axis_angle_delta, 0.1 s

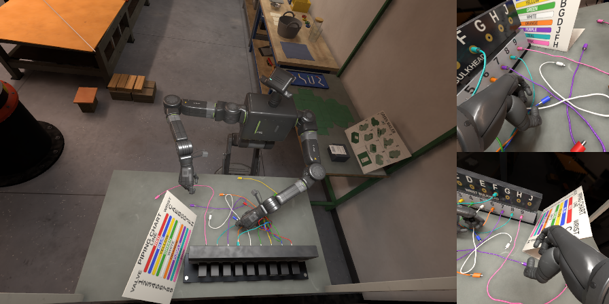R 404 -401 1053, 6 35 -93, 98 -17 0, 14, tips 18 27 106, 17 68 107, 7 43 74, -10 40 66, -21 40 59. L 517 -141 893, -22 -22 -95, -70 72 0, 15, tips 17 -26 107, 17 -68 107, 6 -43 75, -10 -40 66, -22 -40 59. Base. Camera 866 -398 2057, -56 14 -81, 3 99 15

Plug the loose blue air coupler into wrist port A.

right position: 0.0 0.0 0.0; rotation: -0.48 -0.88 -0.03 0.1; index: 0.0 0.0 0.0; middle: 0.0 0.0 0.0; ring: 0.0 0.0 0.0; little: 0.0 0.0 0.0
left position: 0.4 0.4 0.2; thumb: 0.0 0.0 0.0; index: 0.0 0.0 0.0; middle: 0.0 0.0 0.0; little: 0.1 0.0 0.1
base: 0.0 0.0 0.0
